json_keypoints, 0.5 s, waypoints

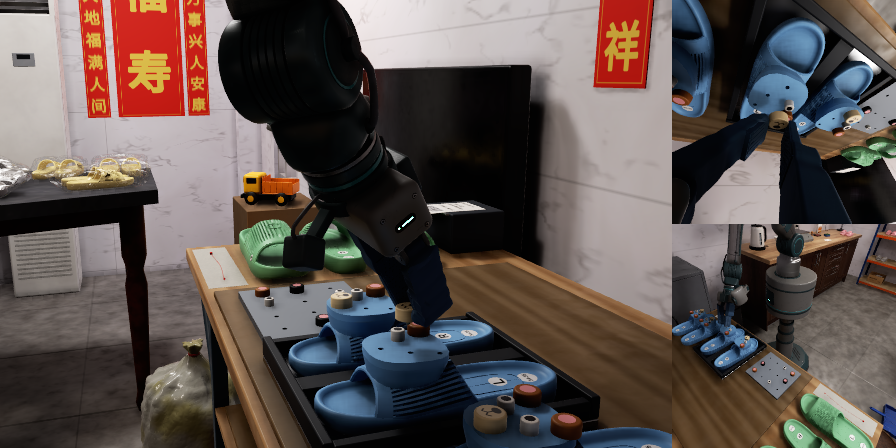R 490 291 130, 33 49 -81, -61 77 21, 20. Camera 489 -287 322, -11 97 -22, 99 11 0
{"arm": {"points": [450.2, 232.6, 227.3, 502.4, 275.6, 126.2, 477.9, 306.4, 134.7]}}

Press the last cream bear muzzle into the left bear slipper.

{"arm": {"points": [449.3, 228.7, 222.4, 502.0, 271.2, 121.7, 481.0, 299.6, 129.1]}}
